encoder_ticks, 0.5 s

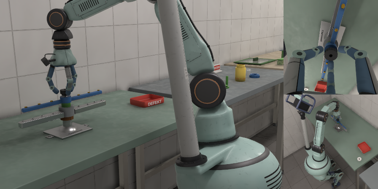R joints -32 12 91 -6 67 50, 405 248 161, 1 0 -100, 96 -27 1, 44, tips 0 -30 147, 26 15 147, -26 15 146. Torso joints 190. Base. Camera -616 960 415, 65 -72 -22, -74 -67 -2
1679,2187,3086,1975,2811,2620,44,0,-30,147,26,15,147,-26,15,146,190,0,0,2048

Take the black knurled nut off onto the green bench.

1678,2188,3087,1973,2810,3348,44,0,-30,146,26,15,147,-26,15,146,190,0,0,2048
